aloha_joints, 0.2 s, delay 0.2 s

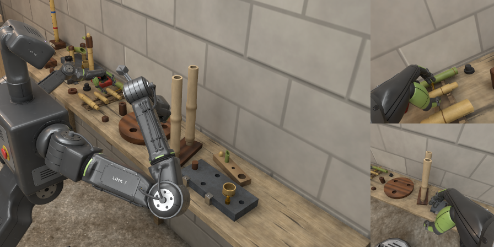R joints 67 67 -18 138 96 -97 74, 329 -201 312, -1 42 -91, 100 0 -1, 43, tips 15 18 124, 24 76 125, 6 75 125, -10 40 66, -22 39 59. L joints 23 46 8 68 83 -49 -32, 590 491 61, 46 -30 -84, -88 -2 -47, 42, tips 16 -18 124, 23 -75 126, 6 -75 125, -10 -40 66, -21 -39 59. Torso joints 345. Base. Camera -299 -1071 971, 57 63 -53, 76 -65 4
[0.401, 0.795, 0.132, 1.194, 1.453, -0.851, -0.555, 0.44, 0.016, -0.018, 0.124, 0.023, -0.075, 0.126, 0.006, -0.075, 0.125, -0.010, -0.040, 0.066, -0.021, -0.039, 0.059, 1.177, 1.173, -0.308, 2.403, 1.680, -1.684, 1.292, 0.44, 0.015, 0.018, 0.124, 0.024, 0.076, 0.125, 0.006, 0.075, 0.125, -0.010, 0.040, 0.066, -0.022, 0.039, 0.059, 0.345, 0.000, 0.000, 0.000]

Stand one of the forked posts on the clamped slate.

[0.415, 0.757, 0.115, 1.158, 1.452, -0.833, -0.601, 0.27, 0.015, -0.027, 0.124, 0.023, -0.066, 0.126, 0.006, -0.067, 0.125, -0.010, -0.040, 0.065, -0.021, -0.039, 0.059, 1.177, 1.174, -0.308, 2.404, 1.680, -1.685, 1.292, 0.44, 0.015, 0.018, 0.124, 0.024, 0.075, 0.125, 0.006, 0.076, 0.125, -0.010, 0.040, 0.066, -0.021, 0.039, 0.059, 0.345, 0.000, 0.000, 0.000]
